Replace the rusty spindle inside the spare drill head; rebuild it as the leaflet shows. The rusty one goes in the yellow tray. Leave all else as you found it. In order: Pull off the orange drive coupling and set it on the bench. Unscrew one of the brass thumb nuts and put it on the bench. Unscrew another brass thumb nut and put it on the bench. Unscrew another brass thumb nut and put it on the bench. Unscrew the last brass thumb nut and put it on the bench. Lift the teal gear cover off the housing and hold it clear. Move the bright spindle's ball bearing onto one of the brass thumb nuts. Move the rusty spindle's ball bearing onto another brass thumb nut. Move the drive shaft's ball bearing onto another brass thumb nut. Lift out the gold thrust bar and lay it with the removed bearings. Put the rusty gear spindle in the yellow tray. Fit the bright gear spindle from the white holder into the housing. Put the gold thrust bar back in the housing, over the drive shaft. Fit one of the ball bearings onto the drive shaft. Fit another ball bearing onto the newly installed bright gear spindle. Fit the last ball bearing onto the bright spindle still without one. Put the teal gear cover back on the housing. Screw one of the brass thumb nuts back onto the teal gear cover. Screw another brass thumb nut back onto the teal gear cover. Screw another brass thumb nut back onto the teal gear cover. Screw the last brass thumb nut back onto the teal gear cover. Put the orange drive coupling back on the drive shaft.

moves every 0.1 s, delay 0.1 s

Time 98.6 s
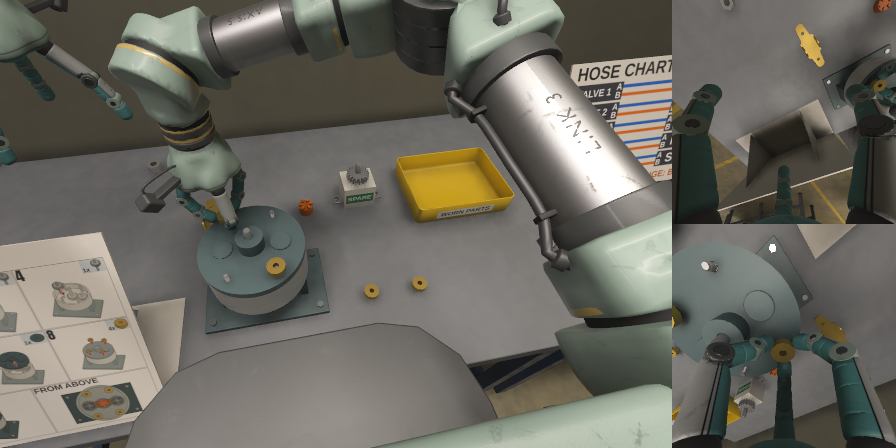C552 R454606337500600500459500591028t500478646i519509646m481511646e522530331 L403571351500600500598500518142t500582647i571459647m429459647e381520284

R501498499501573500500t500498500i502502500m498501500
R501498499500575500500i502502500
R501498498500576500500i501502500m498501501
R501499498500576500500
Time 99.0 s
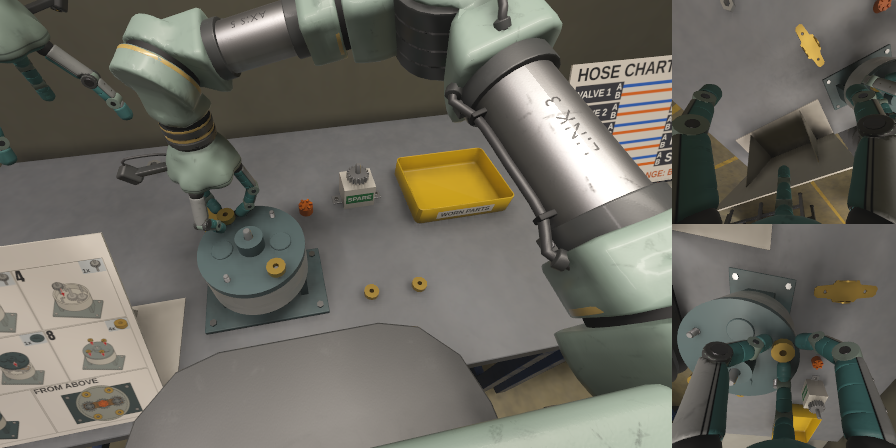C552 R453606337500600500537500593032t500476646i521511646m479512646e522532331 L403572351500600500598500518142t500582647i571459647m429459647e381520284

R502499499500575500500e501510503
R502499499500575500500t500499500
R502499499500575501500
R501499499501575500500
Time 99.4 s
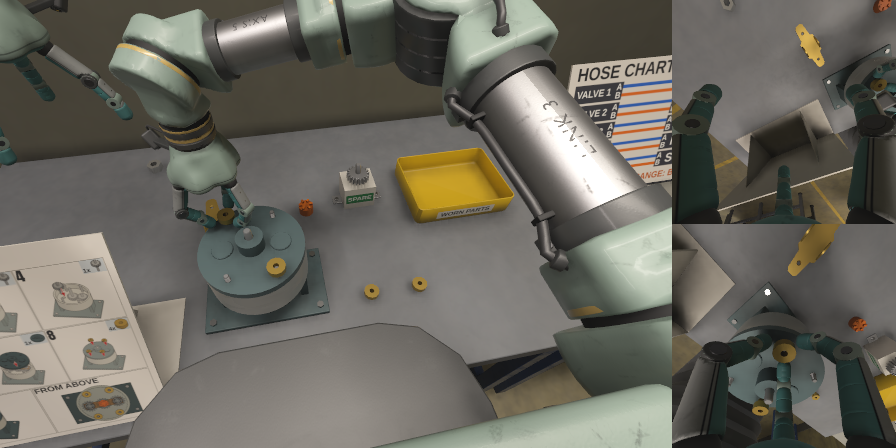C552 R454606337500600500594500535034t500475646i521513646m478512647e523534332 L403572351500600500598500518142t500582647i571459647m429459647e381520284

R501499499501576500500
R501499499500576500500
R501498499500576500500
R502498499500575500500
